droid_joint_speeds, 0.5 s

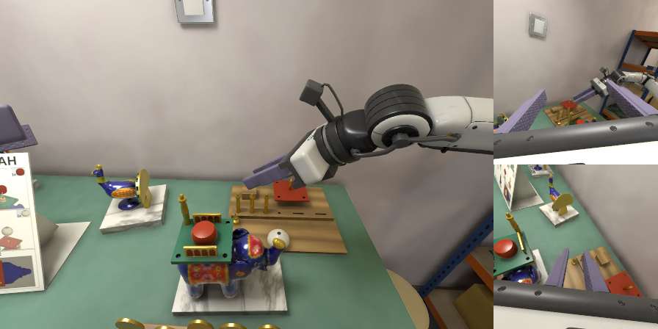R joints 117 64 -106 128 -96 45 27, 488 -126 194, 54 51 -67, 68 -73 -1, 29. L joints 36 34 21 139 -84 81 26, 379 143 380, 51 -86 -7, -78 -49 38, 128. Torso joints 216. Base. Camera 156 -22 464, 80 -21 -56, -25 -97 0

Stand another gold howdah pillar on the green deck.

[-0.20, 0.17, -0.21, -0.25, 0.07, -0.28, -0.54, 0.77, 0.01, 0.00, 0.00, 0.00, 0.00, 0.00, 0.00, 0.00, -0.001, 0.000, 0.000, 0.000]
